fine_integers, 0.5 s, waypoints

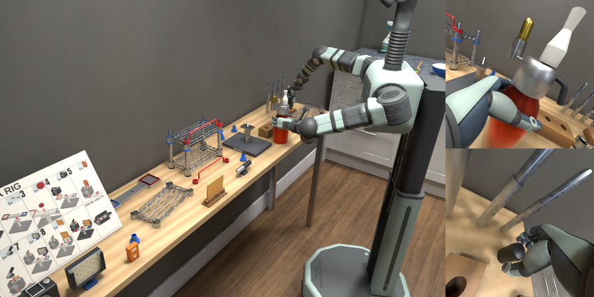R 411 -719 45, 1 0 -100, 43 -90 1, 53, tips 12 8 104, 18 71 105, 3 75 105, -10 76 102. L 450 -267 120, 14 -95 -27, -99 -14 -1, 70, tips 13 2 105, 17 -82 106, 3 -79 107, -10 -81 104. Base. Camera 428 1490 914, 16 -86 -49, -98 -18 1
41057,-71890,4490,30591,6948,224,5286,1234,776,10423,1769,7104,10510,347,7541,10522,-1027,7594,10226,44988,-26688,11984,15187,-13306,11633,6968,1340,211,10503,1735,-8179,10627,313,-7857,10689,-1012,-8135,10377,0,0,0

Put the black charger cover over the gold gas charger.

41089,-71826,4478,30583,6955,234,4112,1252,1187,10423,1766,6719,10513,329,6681,10526,-1028,6861,10226,44999,-26654,11944,15177,-13296,11635,5444,1231,-3378,10403,1666,-6817,10837,432,-6351,10502,-963,-7172,10462,-2,-6,-2
